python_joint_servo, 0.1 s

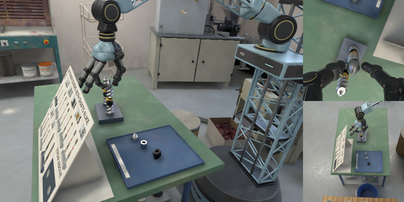R joints 12 60 37 66 -35 65 0, 903 90 183, -1 0 -100, 91 42 -1, 35, tips 0 -30 176, 30 113 166, 0 28 178, -30 113 166. Torso joints 630. Camera 948 927 532, -24 -86 -46, -97 24 6
arm.servo_j([0.213, 1.047, 0.638, 1.157, -0.603, 1.126, -0.003])
arm.gripper.move(0.035)
arm.move_thumb(0.000, -0.030, 0.176)
arm.move_index(0.030, 0.113, 0.166)
arm.move_middle(0.000, 0.028, 0.178)
arm.move_ring(-0.030, 0.113, 0.166)
torso.move(0.630)

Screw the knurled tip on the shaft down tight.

arm.servo_j([0.254, 1.077, 0.728, 1.156, -0.686, 1.154, -0.375])
arm.gripper.move(0.036)
arm.move_thumb(0.000, -0.031, 0.176)
arm.move_index(0.030, 0.123, 0.158)
arm.move_middle(0.000, 0.029, 0.178)
arm.move_ring(-0.030, 0.123, 0.158)
torso.move(0.631)
